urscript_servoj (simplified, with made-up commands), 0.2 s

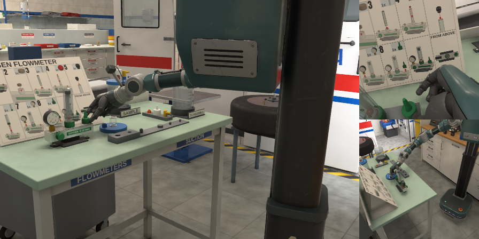R joints 23 56 -31 74 58 -22 63, 644 -408 75, 49 54 -69, 74 -67 0, 18, tips 6 24 123, 15 69 125, 6 43 75, -10 40 66, -21 39 59. Torso joints 766. Base. Camera -108 652 395, 34 -91 -25, -93 -36 2
servoj([0.4035, 0.9819, -0.5373, 1.2942, 1.0206, -0.3916, 1.0980])
rq_move(208)
set_thumb([0.006, 0.024, 0.123])
set_index([0.015, 0.069, 0.125])
set_middle([0.006, 0.043, 0.075])
set_ring([-0.010, 0.040, 0.066])
set_little([-0.021, 0.039, 0.059])
set_torso([0.766])
set_base([0.000, 0.000, 0.0000])

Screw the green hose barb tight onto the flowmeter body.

servoj([0.4094, 0.9543, -0.5324, 1.2854, 0.9810, -0.3921, 1.1212])
rq_move(213)
set_thumb([0.020, 0.026, 0.125])
set_middle([0.006, 0.043, 0.074])
set_little([-0.022, 0.039, 0.060])
set_base([0.000, 0.000, 0.0012])
